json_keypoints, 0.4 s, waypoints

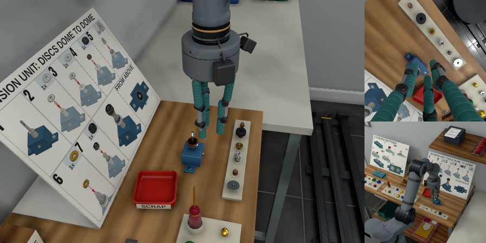R 573 -49 100, 0 0 -100, -100 0 0, 29. Camera 494 448 529, 21 -74 -63, -97 -23 -4
{"arm": {"points": [573.5, -49.7, 220.3, 598.0, -49.2, 100.3, 548.8, -49.4, 100.4]}}

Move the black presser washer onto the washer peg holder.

{"arm": {"points": [608.8, -48.5, 201.7, 633.7, -48.1, 81.7, 584.5, -48.2, 81.6]}}
